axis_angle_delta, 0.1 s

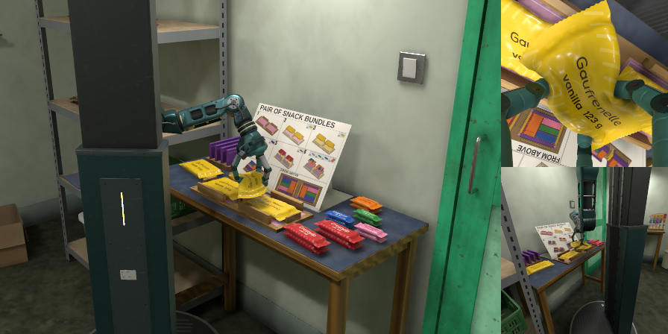R 86 -362 100, 8 -7 -99, 73 69 1, 72, tips 0 -49 153, 37 22 153, -36 21 153. Base. Camera -1532 -385 730, 94 2 -34, 2 -100 1

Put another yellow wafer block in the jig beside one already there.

position: -2.5 -4.0 -0.6; rotation: 0.06 0.20 0.98 18.0; gripper: 5.7; thumb: 0.0 0.1 0.0; index: -0.3 -0.1 0.0; middle: 0.2 -0.2 -0.1
base: 0.0 0.0 0.0
